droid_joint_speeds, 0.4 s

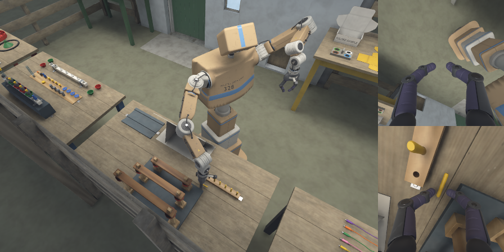R joints 71 50 -94 56 -67 0 143, 406 -494 876, 0 0 -100, 68 -73 0, 22, tips 0 -20 146, 0 19 146. L joints 145 35 -117 126 -73 37 -127, 307 261 1204, 2 4 -100, -53 -85 -5, 20, tips 0 19 146, 0 -18 147. Torso joints 617. Base. Camera 851 -834 2200, -53 32 -79, 55 83 -4

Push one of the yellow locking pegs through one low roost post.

[-0.05, -0.03, 0.00, -0.06, 0.05, 0.01, -0.02, 0.83, 0.000, 0.000, 0.000, 0.000, 0.000, 0.000, 0.00, 0.00, 0.00, 0.00, 0.00, 0.00, 0.00, 0.83, 0.000, 0.000, 0.000, 0.000, 0.000, 0.000, 0.000, 0.000, 0.000, 0.000]
